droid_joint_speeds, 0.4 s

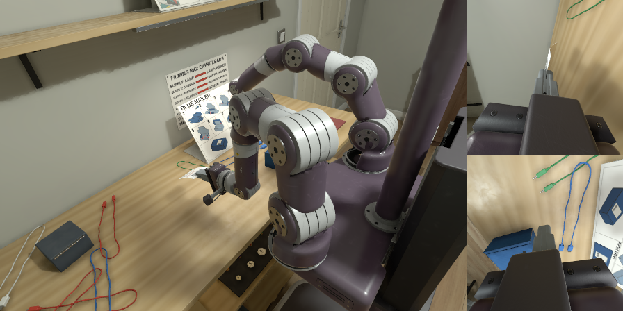R joints -5 29 32 67 0 51 -86, 533 -150 175, 3 0 -100, 100 1 3, 0. L joints -20 5 77 93 22 -69 -92, 498 112 170, 96 2 -27, -27 -1 -96, 0. Torso joints 727. Base. Camera -110 514 751, 59 -55 -58, -73 -68 -9

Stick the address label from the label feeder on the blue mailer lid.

[0.00, 0.00, 0.00, 0.00, 0.00, 0.00, 0.00, 1.00, -0.69, 0.13, -0.11, -0.09, 0.67, 0.01, -0.11, 1.00, 0.000, 0.000, 0.000, 0.000]
